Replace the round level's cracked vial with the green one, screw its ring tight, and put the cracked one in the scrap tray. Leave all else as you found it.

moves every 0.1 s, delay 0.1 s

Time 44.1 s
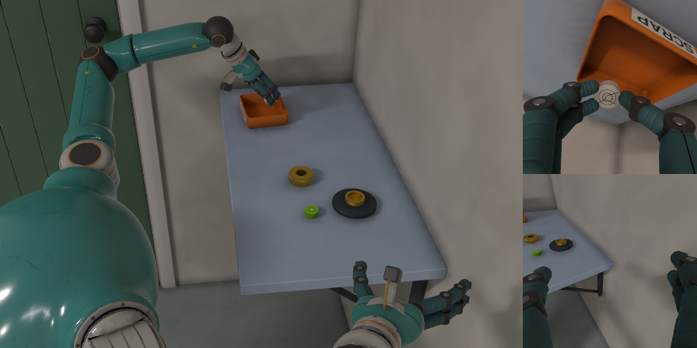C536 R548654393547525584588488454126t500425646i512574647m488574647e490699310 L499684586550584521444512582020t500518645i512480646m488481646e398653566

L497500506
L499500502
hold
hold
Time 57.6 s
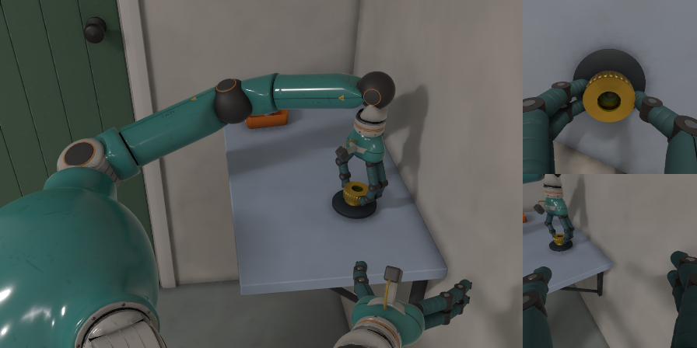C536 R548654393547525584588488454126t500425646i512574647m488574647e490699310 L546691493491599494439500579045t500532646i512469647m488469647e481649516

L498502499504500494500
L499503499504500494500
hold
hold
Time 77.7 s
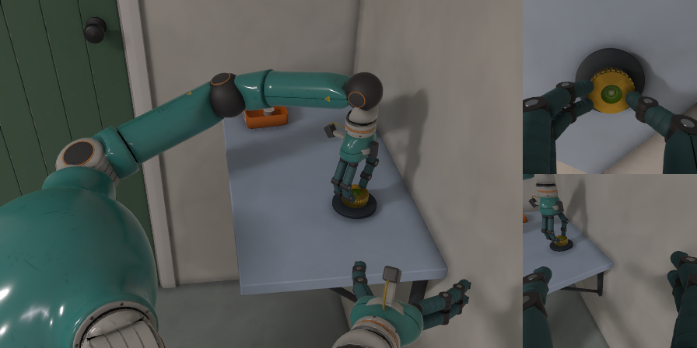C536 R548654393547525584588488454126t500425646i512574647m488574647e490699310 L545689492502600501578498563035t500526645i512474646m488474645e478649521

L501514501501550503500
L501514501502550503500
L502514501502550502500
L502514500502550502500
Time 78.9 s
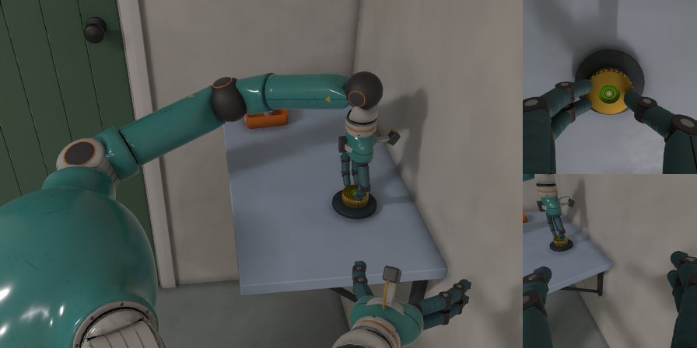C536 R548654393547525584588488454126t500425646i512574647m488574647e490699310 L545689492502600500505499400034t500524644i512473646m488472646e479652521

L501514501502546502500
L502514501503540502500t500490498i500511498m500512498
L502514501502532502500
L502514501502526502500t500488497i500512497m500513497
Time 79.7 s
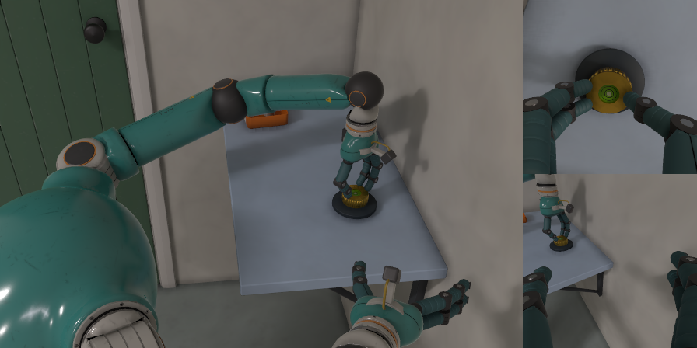C536 R548654393547525584588488454126t500425646i512574647m488574647e490699310 L545689492501600500422500437033t500523643i512473647m488473646e480652521

L502514500501517501500
L502514500502515501500t500483495i500516496m500517496
L502514500501511500500t500482494i500517495
L502514500501508500500
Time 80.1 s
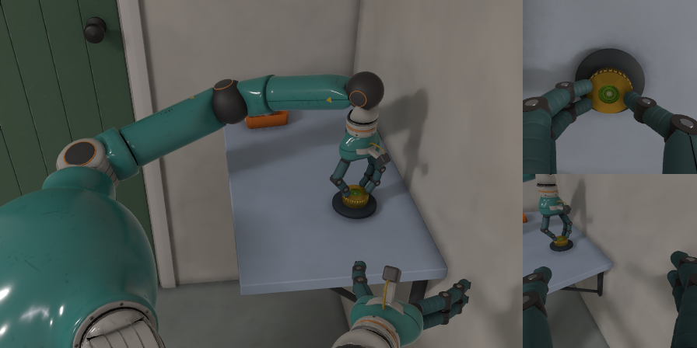C536 R548654393547525584588488454126t500425646i512574647m488574647e490699310 L545689492501600500411501454033t500524644i512473647m488473646e480652521

L501501501500500500500
hold
hold
hold
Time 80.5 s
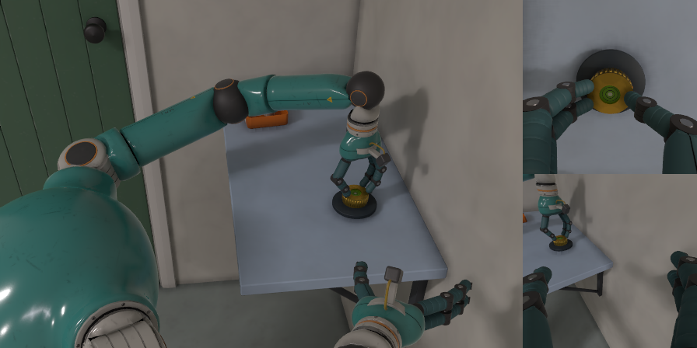C536 R548654393547525584588488454126t500425646i512574647m488574647e490699310 L546689492501600500411501455033t500524644i512474646m488474647e480652521

hold
Lm500516495
L500499500t500489497i500509498m500509498
L498488501500500499500t500508501i500492500m500493500e497488500
L493476500500500497500t500524501i500478500m500479500e491480505
L484470499500500491500t500528501i500475500m500475500
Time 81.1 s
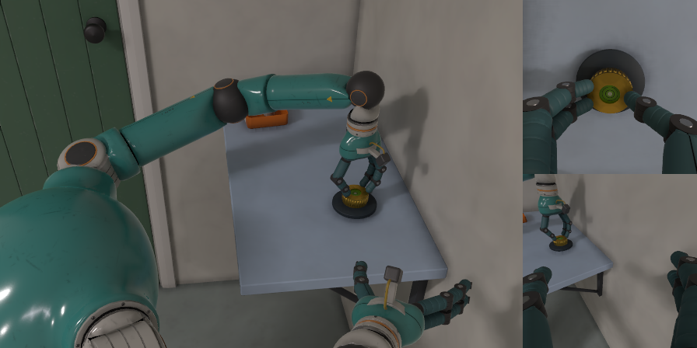C536 R548655393547525584588488454126t500425646i512574647m488574647e490699310 L545688493501600500411501455032t500524644i512475646m488474646e479651521

L476475499500500487500
L472476500500501484500
L470477499500501484500
L470477498500500484500
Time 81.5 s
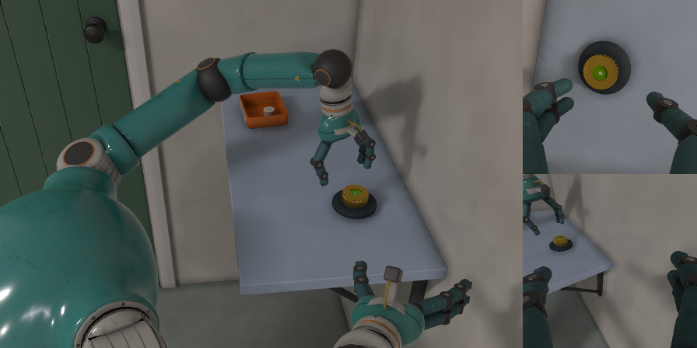C536 R548654393547525584588488454126t500425646i512574647m488574647e490699310 L537676493519598500412517455083t500551645i512451647m488451647e469644533

L472479498500500485500
L478483499500501489500
L485489499500501493500
L493495499
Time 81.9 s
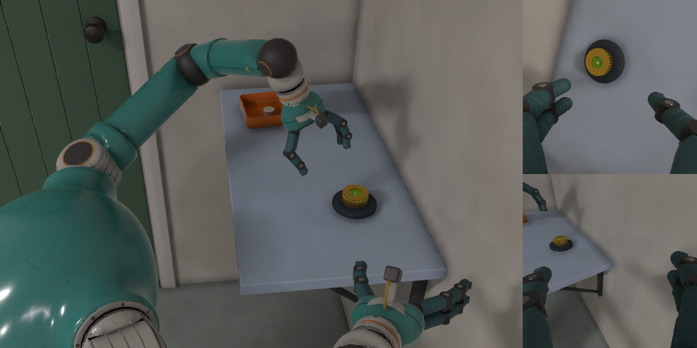C536 R548654393547525585588488455126t500425646i512574647m488574647e490699310 L526666492540592501418536455085t500552645i512450646m488450646e458642544

L498498500500500499500
hold
hold
hold
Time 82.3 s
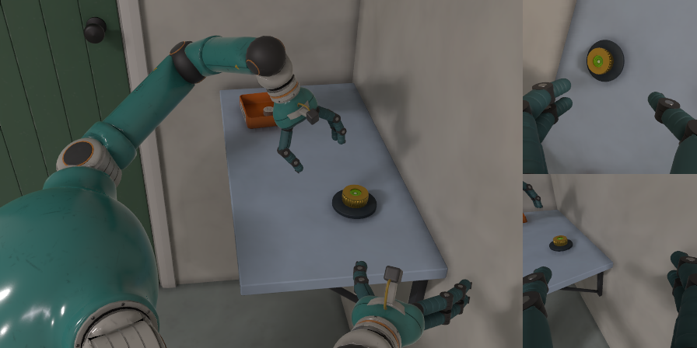C536 R548654393547525584588488454126t500425646i512574647m488574647e490699310 L524665492543590501420539455085t500552645i512450646m488450646e456641545

hold
hold
hold
hold
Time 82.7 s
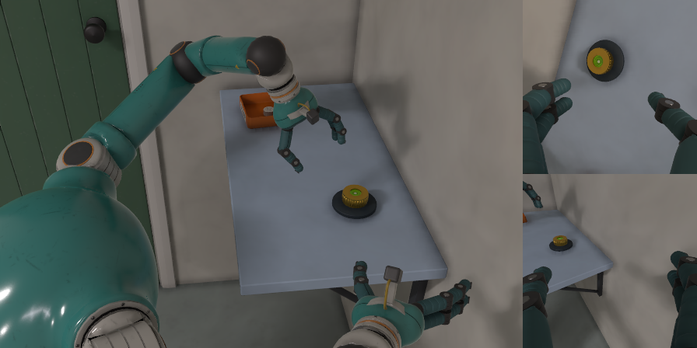C536 R548654393547525584588488454126t500425646i512574647m488574647e490699310 L524665492543590501420539455085t500552645i512450646m488450646e456641545

hold
hold
hold
hold
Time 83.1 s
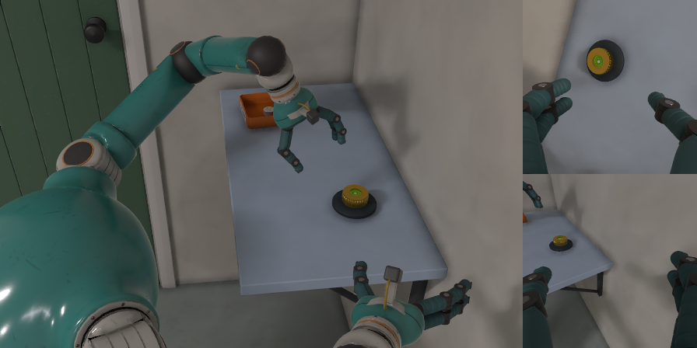C536 R548654393547525584588488454126t500425646i512574647m488574647e490699310 L524665492543590501420539455085t500552645i512450646m488450646e456641545

done
